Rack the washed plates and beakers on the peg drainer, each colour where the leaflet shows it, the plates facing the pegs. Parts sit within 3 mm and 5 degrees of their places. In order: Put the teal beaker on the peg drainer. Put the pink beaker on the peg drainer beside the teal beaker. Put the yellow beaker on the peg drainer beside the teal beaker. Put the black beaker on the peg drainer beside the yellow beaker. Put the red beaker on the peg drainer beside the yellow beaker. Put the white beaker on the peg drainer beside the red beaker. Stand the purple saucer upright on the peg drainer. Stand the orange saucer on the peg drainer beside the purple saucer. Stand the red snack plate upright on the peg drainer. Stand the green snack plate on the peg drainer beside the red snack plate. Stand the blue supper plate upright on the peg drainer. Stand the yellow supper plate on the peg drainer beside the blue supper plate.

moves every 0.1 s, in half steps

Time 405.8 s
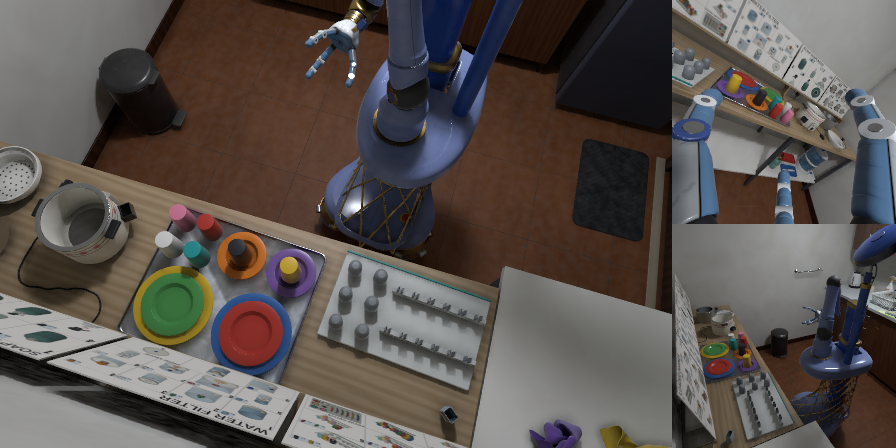C570 R496752453448508415415490551142t500418647i571541647m429541647e538676466

hold
R500498500t500506500i495497500m505497500
R500496500t500512500i490494500m510494500
R500496500t500511500i490494500m510494500
Rt500509499i491495499m509495499
R500498500t500506500i491495500m509495500
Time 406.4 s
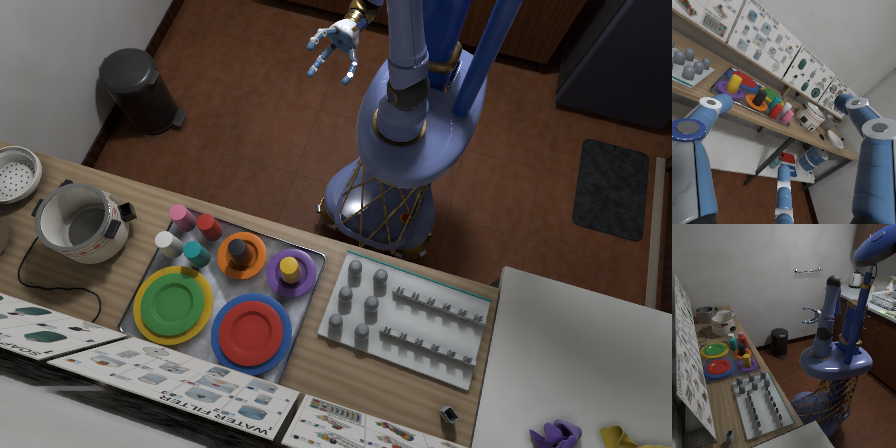C570 R496751453448508415415490551124t500430647i561535647m439535647e538676466

Rt500505500i490495500m510495500
Rt500506500i490494500m510494500
Rt500507500i490494500m510494500
Rt500508500i490494500m510494500
Rt500508500i490494500m510494500
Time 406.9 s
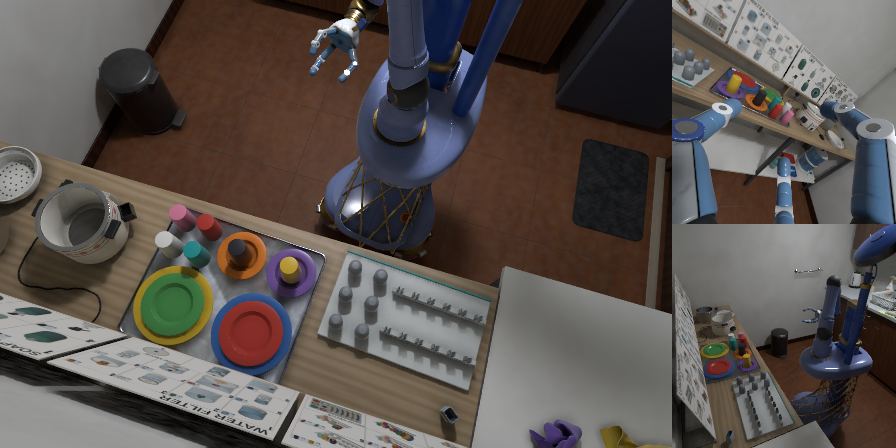C570 R496751453448508415415490551093t500441647i545526647m455526647e539676466

Rt500508500i496498500m504498500
Rt500508500i496498500m504498500
Rt500509500 B499494500
Rt500500499 B497484500
Rt500508499i486492497m514492497 B495475500
